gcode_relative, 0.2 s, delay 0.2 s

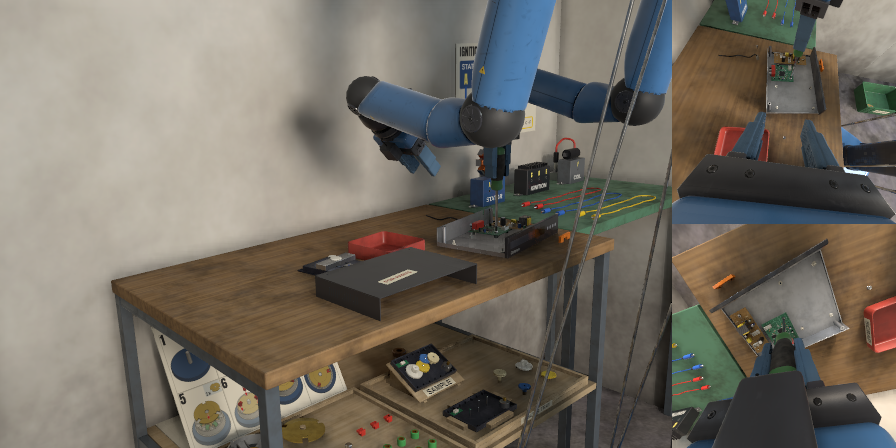R 472 -200 166, 0 0 -100, 13 99 0, 30. L 490 30 206, 0 -71 -71, -100 0 0, 50. Base. Camera -465 1035 427, 76 -61 -24, -63 -77 -4

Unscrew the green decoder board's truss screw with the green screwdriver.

T1 G91 G1 X-0.1 Y0.0 Z0.8 A0.0 B0.0 C-20.5 S0.3
